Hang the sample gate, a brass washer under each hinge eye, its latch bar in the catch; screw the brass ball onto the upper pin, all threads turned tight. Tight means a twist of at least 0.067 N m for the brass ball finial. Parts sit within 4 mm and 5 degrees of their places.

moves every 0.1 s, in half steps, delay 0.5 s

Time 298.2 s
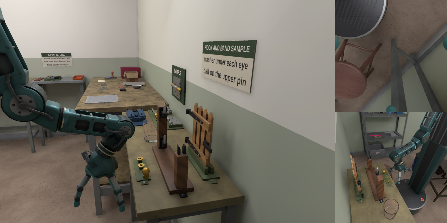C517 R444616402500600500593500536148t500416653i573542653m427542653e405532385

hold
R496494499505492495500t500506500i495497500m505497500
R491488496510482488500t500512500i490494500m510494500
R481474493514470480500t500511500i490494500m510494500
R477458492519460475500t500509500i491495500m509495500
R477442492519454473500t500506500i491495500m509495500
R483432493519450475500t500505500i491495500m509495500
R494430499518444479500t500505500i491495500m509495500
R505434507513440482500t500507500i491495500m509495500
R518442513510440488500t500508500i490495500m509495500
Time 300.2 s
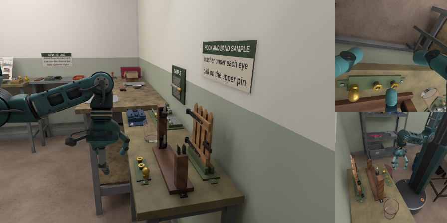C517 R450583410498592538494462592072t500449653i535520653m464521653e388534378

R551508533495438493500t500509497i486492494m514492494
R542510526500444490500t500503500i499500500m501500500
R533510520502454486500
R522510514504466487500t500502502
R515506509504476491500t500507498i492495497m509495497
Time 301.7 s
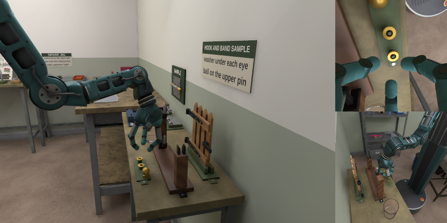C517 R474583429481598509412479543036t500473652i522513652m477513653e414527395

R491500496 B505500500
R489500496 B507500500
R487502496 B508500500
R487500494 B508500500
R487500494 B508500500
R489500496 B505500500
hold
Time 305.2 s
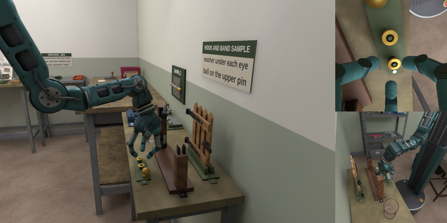C517 R473593430481598509412479543037t500473652i523513653m477513653e414529395

R500502500
hold
Rt500505500i495497500m505497500
hold
hold
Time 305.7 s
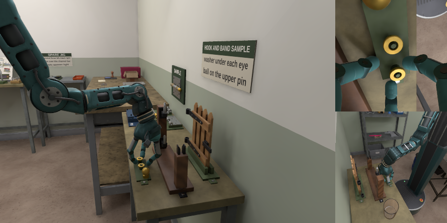C517 R473598430481598509412479543037t500473652i523513653m477513653e414529395

Rt500506500i496498500m504497500
Ri499500500m501499500
Rt500502499i498499499m502499499
Rt500504497i494497497m506497497
Rt500508496i490494495m510494495
Rt500510496i488493494m512493494
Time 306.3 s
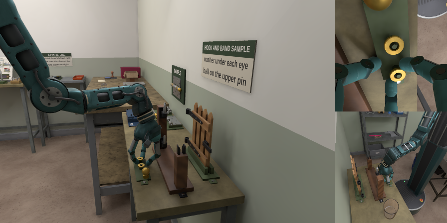C517 R473598430482598509412479543029t500475653i519511653m481511653e414529395

hold
hold
Rm510494495
hold
hold
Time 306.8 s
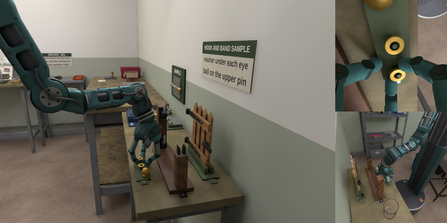C517 R473598430482598509412479543025t500477652i518510652m483510652e414529395

hold
hold
Ri488493494
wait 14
Rm510495495
Ri489492494m510495495
Ri489492494m510495495
Rt500508497i489492495
Ri489492495
Ri489492495
Ri488492494
Ri489492494
Ri489492494
Ri489492494
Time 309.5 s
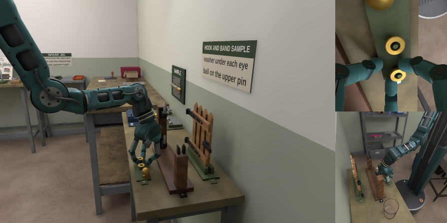C517 R473598430482598509412480543025t500478652i518510652m483510652e414529395

Ri489492494m510495496
Ri489492494m510495496
Ri489492494m510495496
Ri489492494m511495495
Ri489492494m511495495
Ri489492494m511495495
Ri489492494m511495495
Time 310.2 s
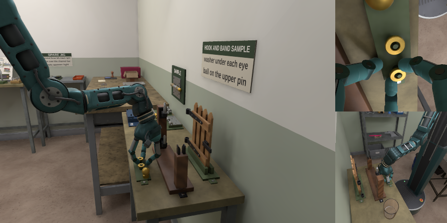C517 R473598430482598509412480543025t500478652i518510652m483510652e414529395

Ri489492494m511495495
Ri489492494m511495495
Ri489492494m511495495
Ri489492494m511495495
Ri489492494m511495495
Ri489492494m511495495
Ri489492494m511495495
Ri489492494m511495495
R496498501i489492494m511495495
R498490502500502502500i489492494m511495495
R500480502502506502500i489492494m511495495
R508470501504516503500i489492494m511495495
R516466503505526505500i489494495
R524464504509534508500
R530464505511542508500
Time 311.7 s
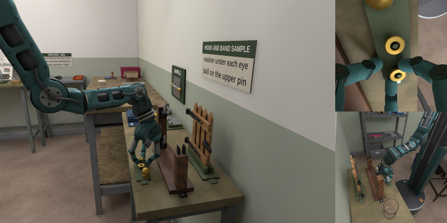C517 R473598430482598509412479543025t500477652i518510652m483510652e414529395

R533462506510548510500
R531462508512548510500
R531464508512548510500
R531466510510546510500
R532472514509540508500
